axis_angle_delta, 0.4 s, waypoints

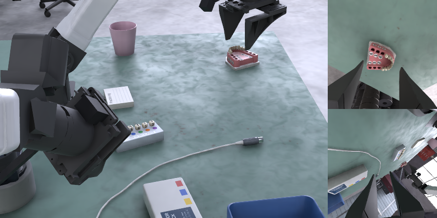R 142 -60 944, 45 66 -60, -51 74 43, 30. L 471 437 917, 9 3 -100, -38 92 0, 75. Camera 195 -675 1359, 8 87 -48, 99 -11 -3

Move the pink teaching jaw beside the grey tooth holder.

right position: 0.0 0.0 0.0
left position: 0.4 0.1 -3.4; rotation: -0.32 0.95 0.05 2.9
